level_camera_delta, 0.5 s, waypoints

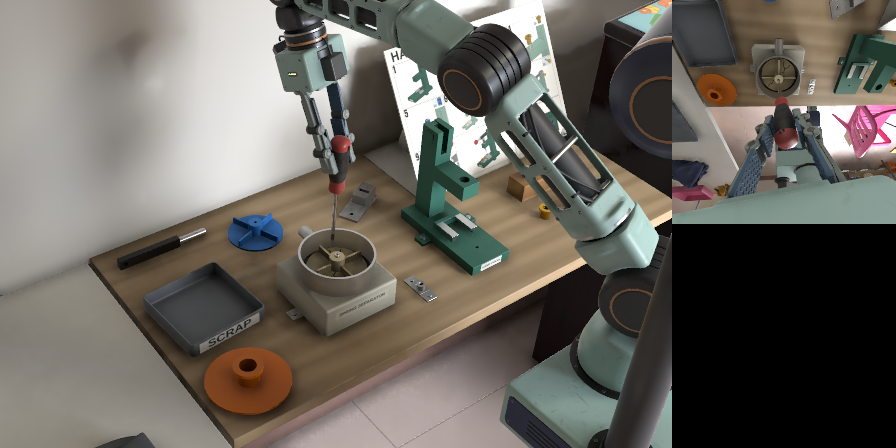R 30 879 1270, 26 93 -24, 61 3 79, 32. Base. Camera 1949, 2 63 78, 100 -3 0

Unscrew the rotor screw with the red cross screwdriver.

R497507498501502498469 B500500500
